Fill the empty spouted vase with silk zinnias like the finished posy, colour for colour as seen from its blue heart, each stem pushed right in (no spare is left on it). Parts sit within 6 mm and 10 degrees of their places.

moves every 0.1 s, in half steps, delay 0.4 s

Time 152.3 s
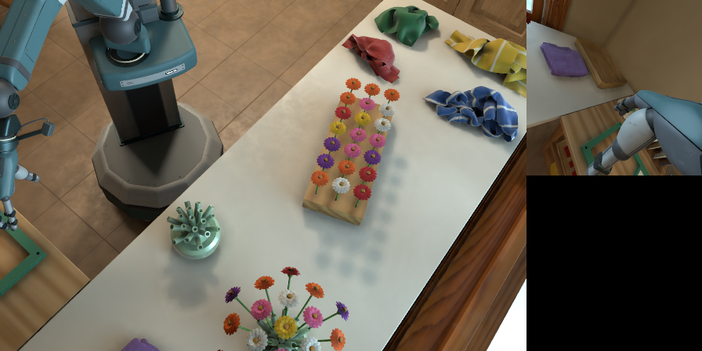C560 R373735366501600500479500402096t515488623i521606624m504606625e393675481

hold
R500496500
R500486500e500486500
R500472500e500470500
R500460500e500458500
R500452500e500456500
R500444500e500456500
R500448500e500456500
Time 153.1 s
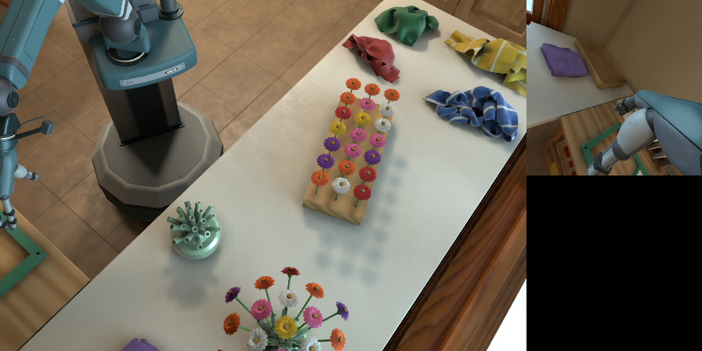C560 R373731366501600500479500402096t515488623i521606624m504606625e393672481

R500456500e500456500
R500460500e500456500
R500458500e500456500
R500456500e500456500
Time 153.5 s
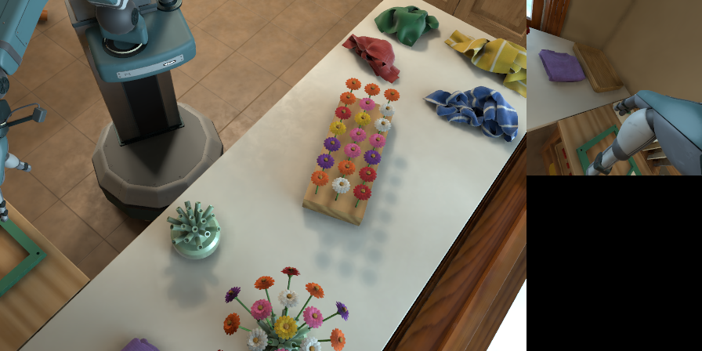C560 R373720366501600500479500402096t515488623i521606624m504606625e393663481

R500456500e500456500
R500458500e500456500
R500458500e500456500
R500458500e500456500
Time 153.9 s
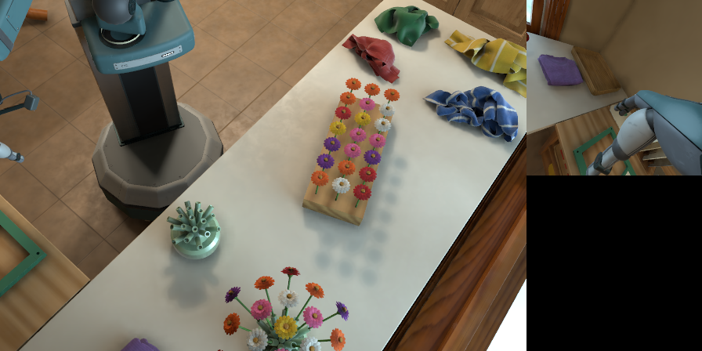C560 R373711366501600500479500402096t515488623i521606624m504606625e393653481

R500462500e500456500
R500474500e500462500
R500488500e500478500
R500496500
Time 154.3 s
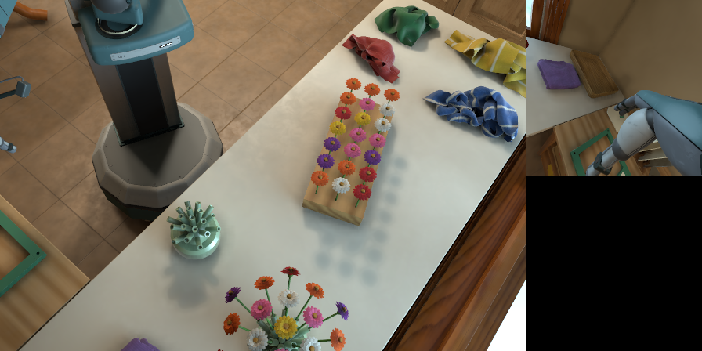C560 R373702366501600500479500402096t515488623i521606624m504606625e393644481

hold
hold
hold
hold
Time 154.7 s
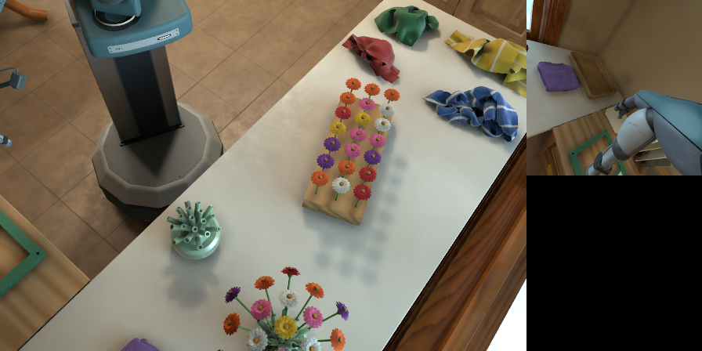C560 R373699366501600500479500402096t515488623i521606624m504606625e393639481

B507500494
B520500483
B536499468
R499504493 B548498457
B555498452
B555498453
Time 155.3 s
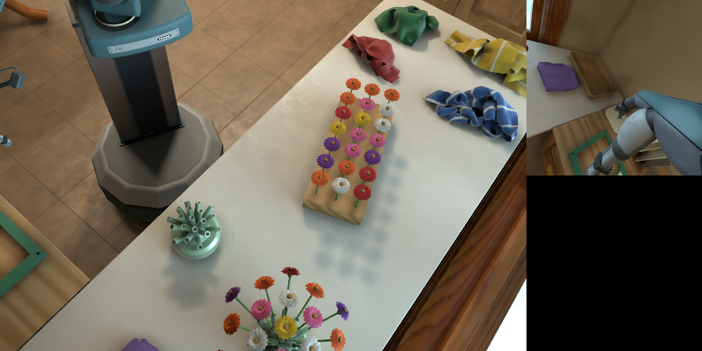C560 R372698365501600499478500402096t515488623i521606624m504606625e393639478

B549498457
B538499466
B522499481
hold
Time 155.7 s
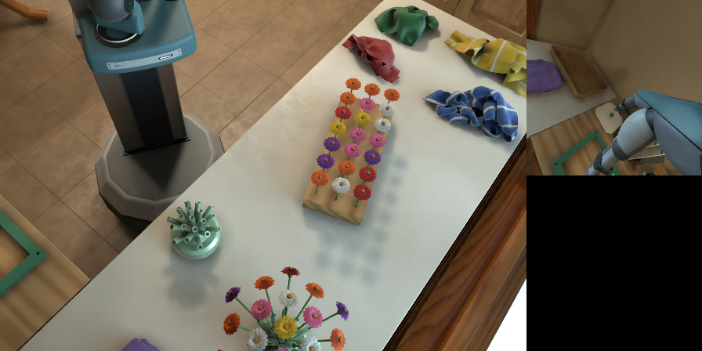C560 R358699349500600500466500406096t515488623i521606624m504606625e393639458

R502496505
hold
hold
hold
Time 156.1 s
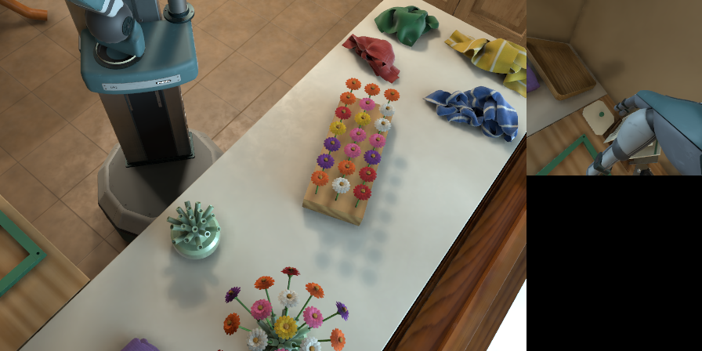C560 R347699339500600500458500409096t515488623i521606624m504606625e391639448

hold
hold
Ri499500500m500495500
Ri497500500m500471496
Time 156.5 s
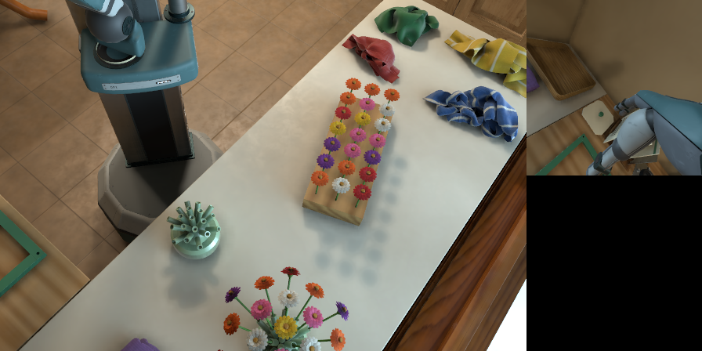C560 R347699340500600500459500409096t515488623i521606624m504606625e392639449

Ri495500500m501447477
Ri495500500m502447460
Rm502468455
Rm501489471
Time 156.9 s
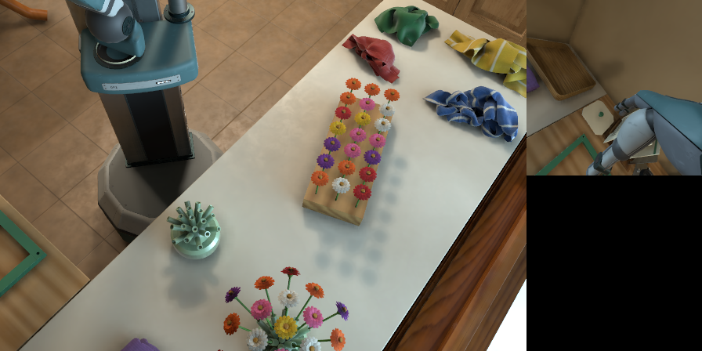C560 R347699340500600500459500409096t515488623i521606624m504603625e392639449

Rm500499489
Rm500499496
hold
hold
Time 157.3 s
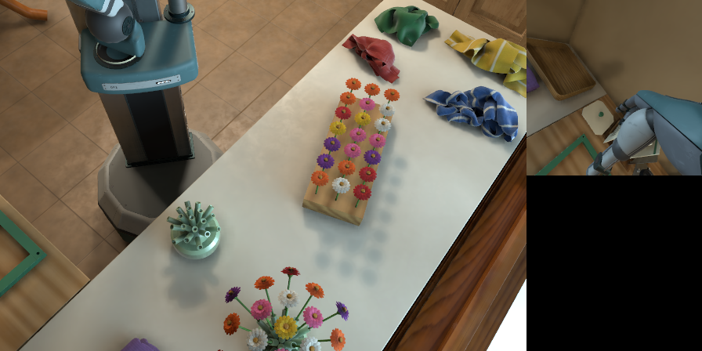C560 R347699340500600500459500409072t515488623i515605624m506544581e392639449

hold
hold
hold
hold
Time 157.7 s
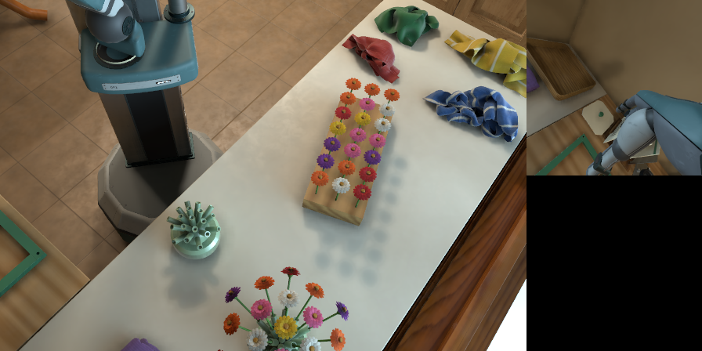C560 R347698340500600500459500409072t515488623i515605624m506543574e391639449

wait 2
R525506507498498499500t500502501i500496501
R552514515497498497500t500512502i500483502
R582520527495496496500t500512501i500483501
R602526532496492494500t500513500i500487500
R613530532496492494500t500508500i500496500
R616530534494490493500i500497500
R619530533495490491500t500503498
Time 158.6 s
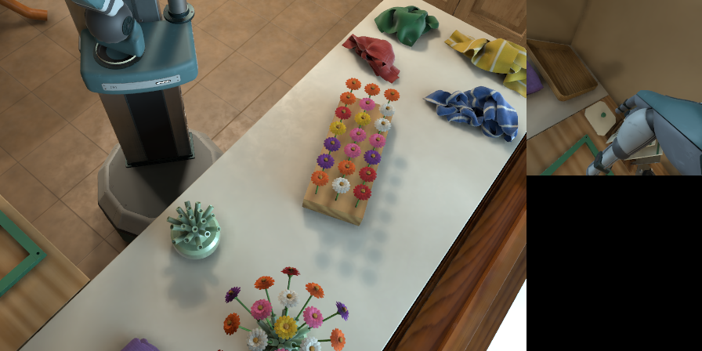C560 R355700342502600498460499408061t515493624i515594626m506543574e396636454

R619530533497488492500t500499500i500496500
R619530533497488492500t500511500i500486499m500500498
R619530533498488490500t500503500i500497500m500501500
R621530534498486490500t501514499i501490499m500500498
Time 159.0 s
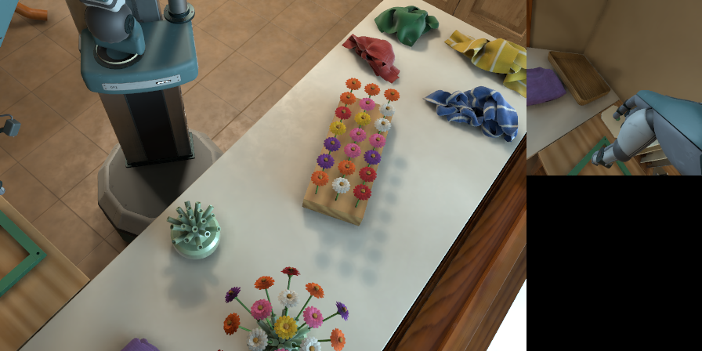C560 R378707349506600494466497406046t515504625i515586625m506543574e403632464

R619530533498484490500t500499500i500508501m500500501
R619532533498484490500i500507500
R622530532498484490500
R622530532498482490500
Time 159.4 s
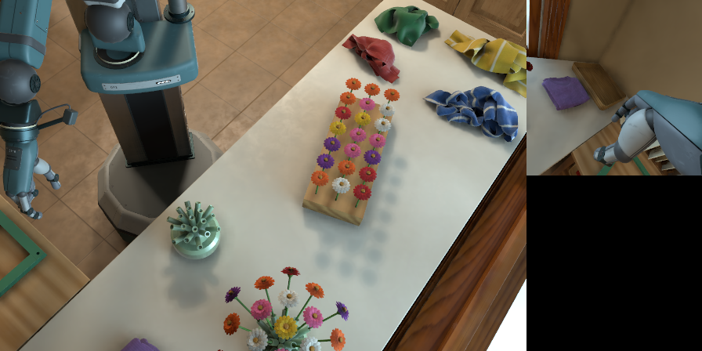C560 R402713356513599493474496403035t515510625i515578625m506544573e407631472

R622530532498482490500
R622530532499482488500
R623530535501482489500
R623532535501482489500
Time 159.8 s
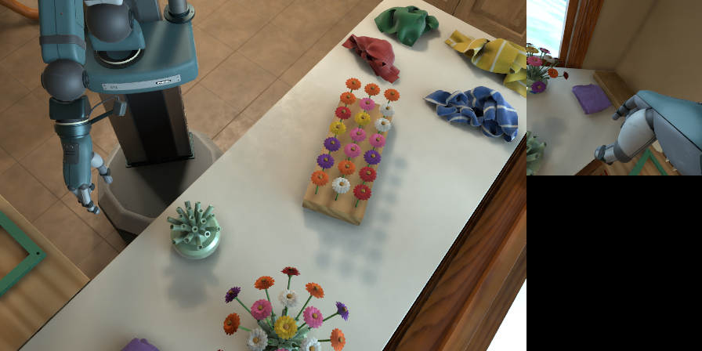C560 R426720363520598493485496401039t515510625i515584625m506543574e409630474

R623532535501482489500
R624530533502482490500
R623532535502482490500
R623532535502482490500
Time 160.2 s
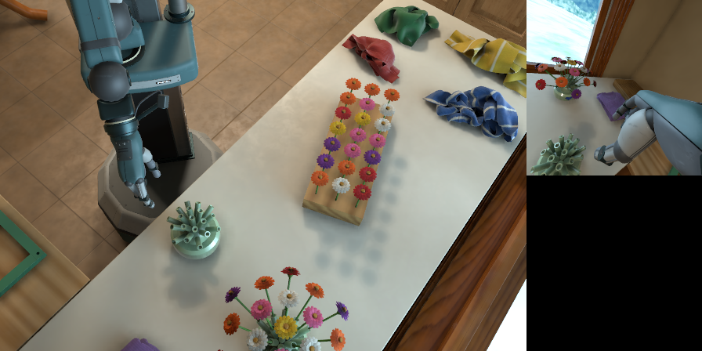C560 R451726370527596495498496400039t515510625i515584625m506543574e411631472

R621532534502484490500
R621532534503484488500
R623532535503486488500
R621532534502486490500
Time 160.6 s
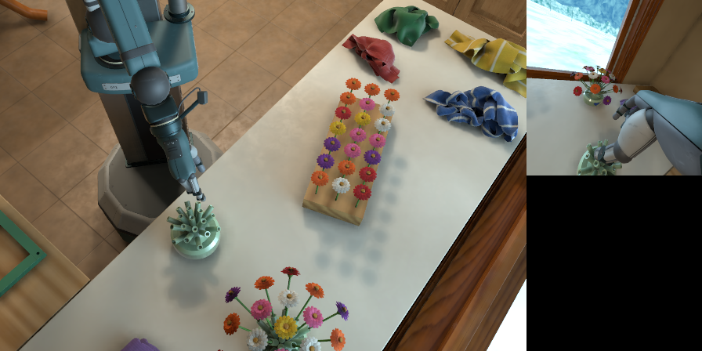C560 R475733378533594500511496401039t515510625i515584625m506543574e418632466

R621534534504486491500
R621534534505488489500
R619536533505490489500
R615540533504490491500
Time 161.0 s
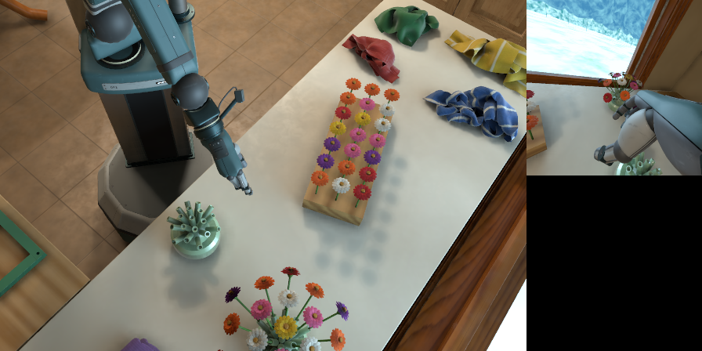C560 R500740385539592506521498402039t515510625i515584625m506543574e429636459

R605542531504490491500
R580540522503494493500
R550536512
R522522506
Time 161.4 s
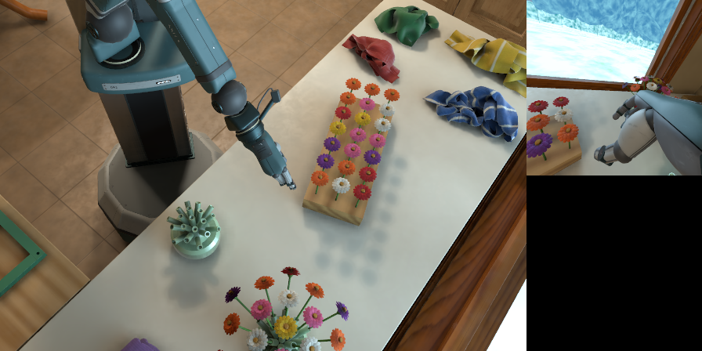C560 R524747392544589513530499404039t515510625i515584625m506543574e442643454

R507508503
R502500501
R500500500500500500500
R501502498t500505499i500494500
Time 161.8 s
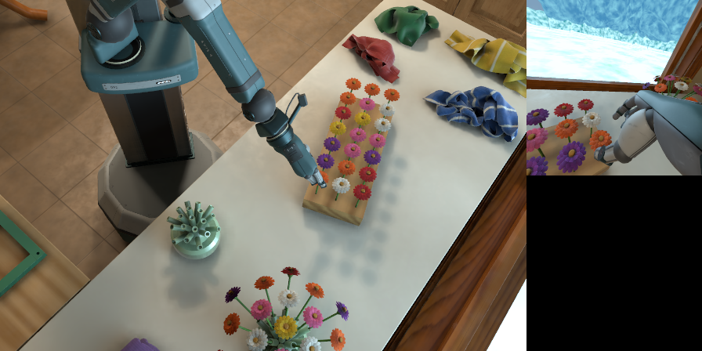C560 R538755396547587517533500406039t515510625i515584625m506543574e451649451

R505514503
R509528504500498500500t500505500i500494500
R507534503t500504500i500495500
R502530501t500504500i500495500
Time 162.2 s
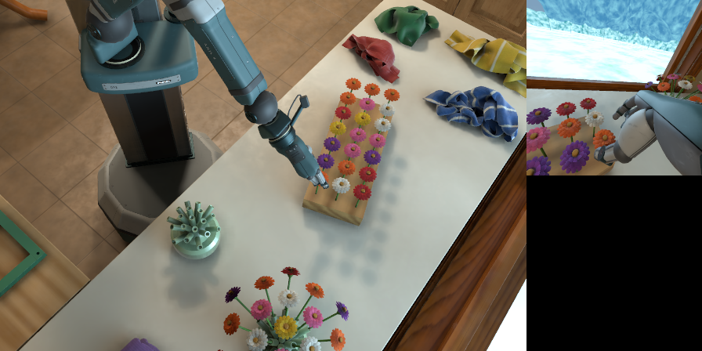C560 R539755396547587517533500406039t515510625i515584625m506543574e451650451

R498516499i500496500
R497506501t500504500i500496500
Rt500501500i500499500
R500500500t500504500i500496500m500500498
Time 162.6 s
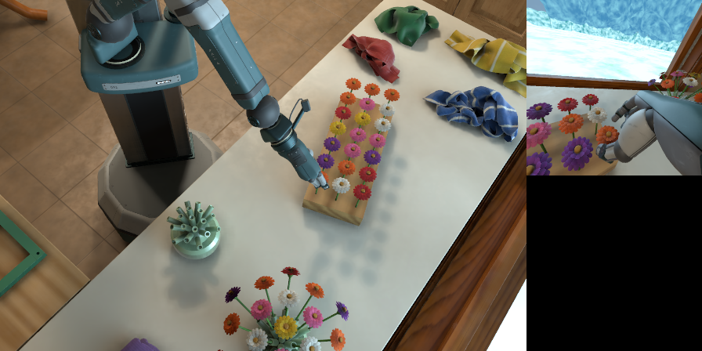C560 R540761397547587517534500406029t515516624i515576625m506543574e454653449

Rm500500497
R500498500t500505499i500495499m500500497
R500484500t500506499i500494499m500500497
R500464500m500500497
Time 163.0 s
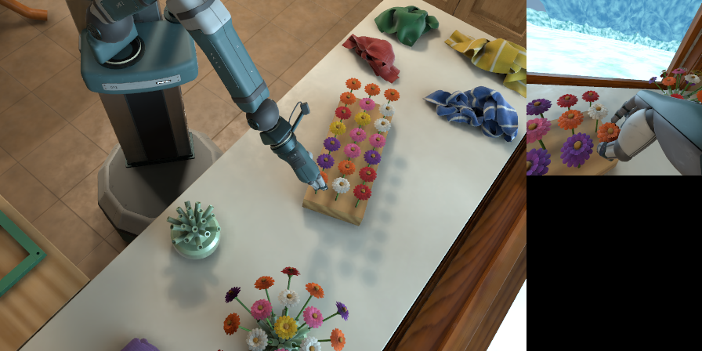C560 R540762397547587517534500406027t515517624i515574625m506543574e455653449

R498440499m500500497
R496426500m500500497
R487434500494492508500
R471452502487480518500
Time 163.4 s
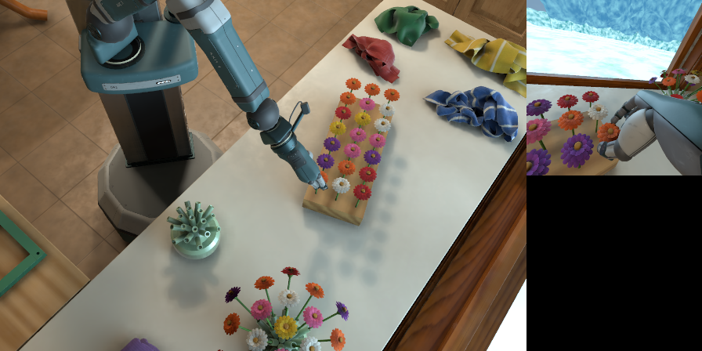C560 R540760397547587517534500406025t515518624i515573625m506543570e453651450

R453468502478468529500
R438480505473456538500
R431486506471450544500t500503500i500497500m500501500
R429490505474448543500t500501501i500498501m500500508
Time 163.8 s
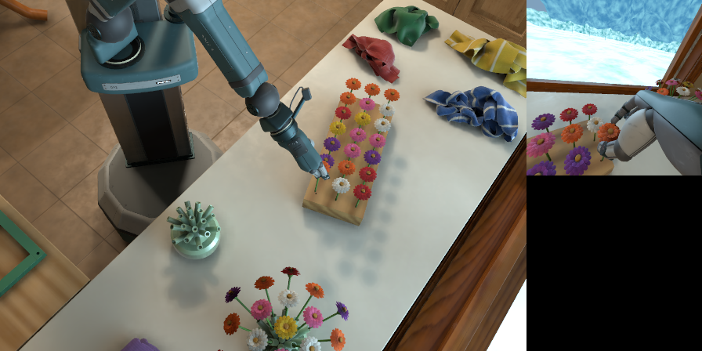C560 R538747397543589516538499408024t515519624i515573625m506543567e446645455

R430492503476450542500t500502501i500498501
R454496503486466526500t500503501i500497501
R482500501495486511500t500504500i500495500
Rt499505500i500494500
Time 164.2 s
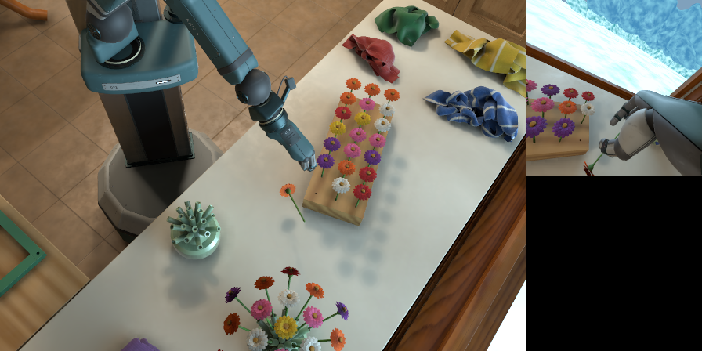C560 R524743397513599506566497425016t516524623i515567625m506544567e439640458

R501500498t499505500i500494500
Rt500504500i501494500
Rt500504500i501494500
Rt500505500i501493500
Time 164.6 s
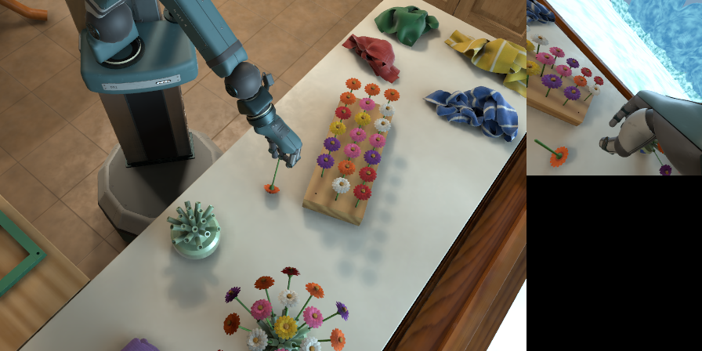C560 R515742397496600498580502440011t516527624i515564626m506543574e436639459

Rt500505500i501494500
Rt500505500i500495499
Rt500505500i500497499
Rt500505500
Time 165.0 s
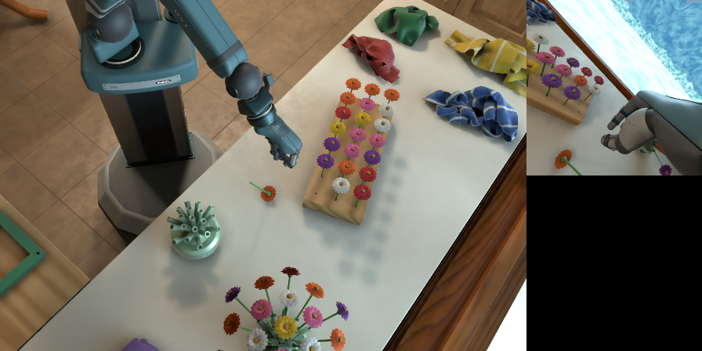C560 R515742397496600498580502439003t515532624i516557626m506543574e437639459

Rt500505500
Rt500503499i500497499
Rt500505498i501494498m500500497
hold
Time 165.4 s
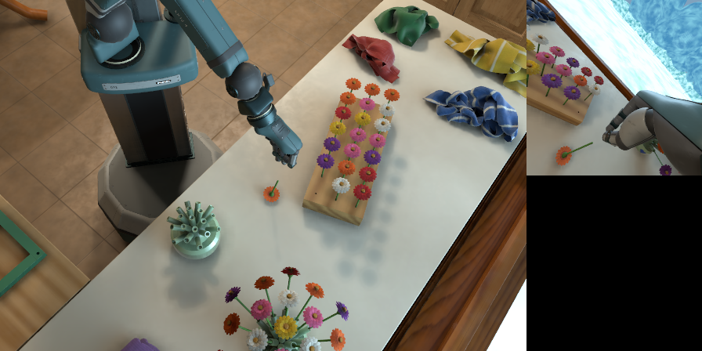C560 R515742397496600498579502439000t515538625i517551625m506543574e437639459

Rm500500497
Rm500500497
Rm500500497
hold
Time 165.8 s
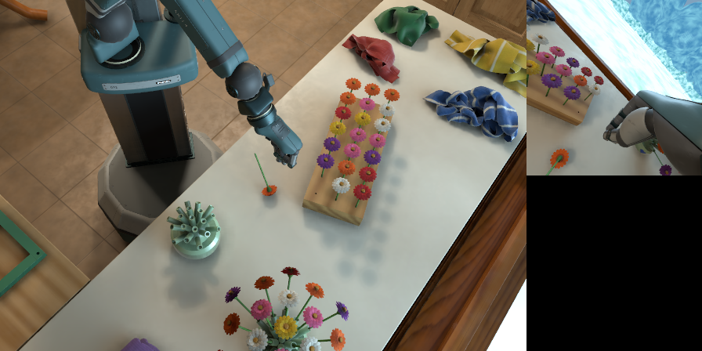C560 R515742397496600498579502439000t515540624i517551625m506543573e437639459

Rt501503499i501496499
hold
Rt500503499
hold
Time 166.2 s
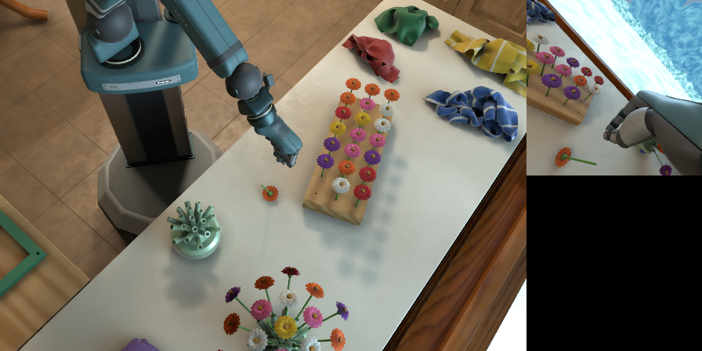C560 R515742397496600499579502439000t515540624i517551625m506543569e437639459

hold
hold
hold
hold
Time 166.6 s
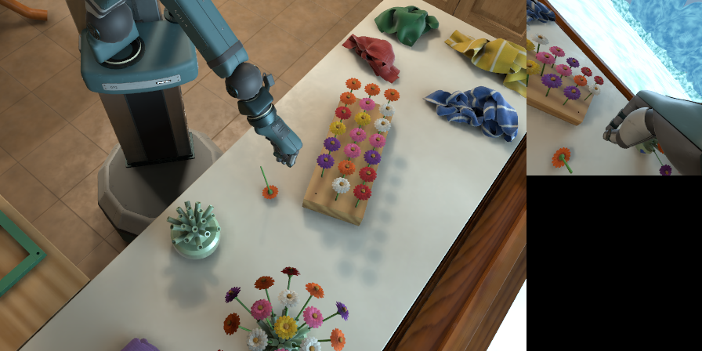C560 R515742397496600498579502439000t515539624i517550625m506543569e437639459

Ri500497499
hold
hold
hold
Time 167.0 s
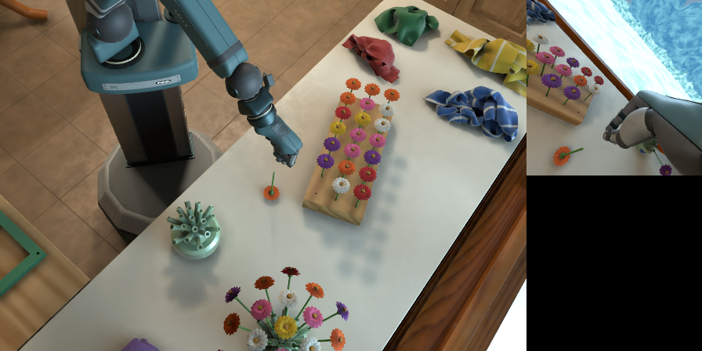C560 R515742397496600499579502439000t515539624i517550625m506543569e437639459

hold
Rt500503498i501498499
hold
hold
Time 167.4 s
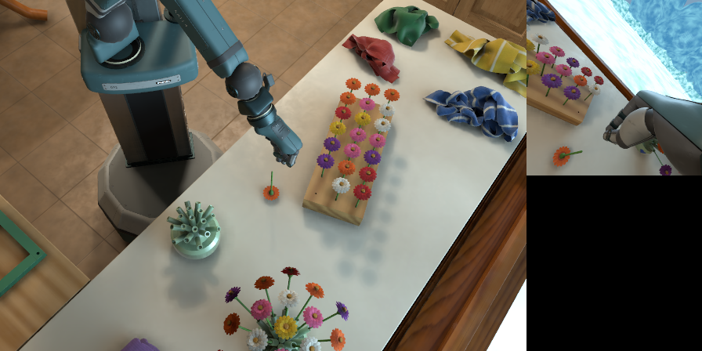C560 R515742397496600498579502439000t515539624i517550625m506543569e437639459

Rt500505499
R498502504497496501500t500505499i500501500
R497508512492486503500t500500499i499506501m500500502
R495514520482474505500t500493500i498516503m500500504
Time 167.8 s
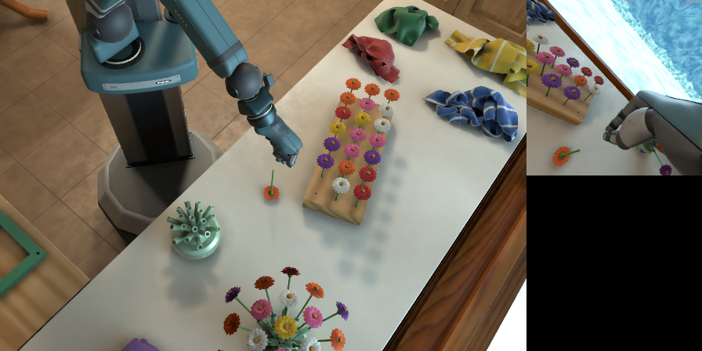C560 R515742397496600498579502439000t515537624i518548625m506543569e437639459

R492520532472460507500t500490499i498517501m500500505
R490524540466452511500t500491500i498516501
R489530543464448512500t500495500i498510499
R490532541462448511500t500499501i499503499
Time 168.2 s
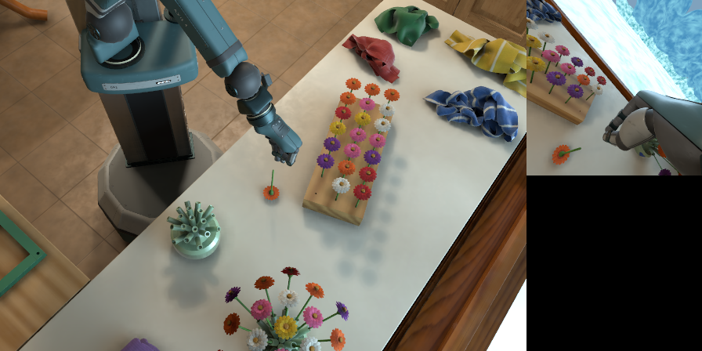C560 R515744399495599492585500447000t515536624i517551626m506543571e436638460

R491534533465454510500
R492534523472466509500
R495536506482480505500
R497534497490492502500t500501500
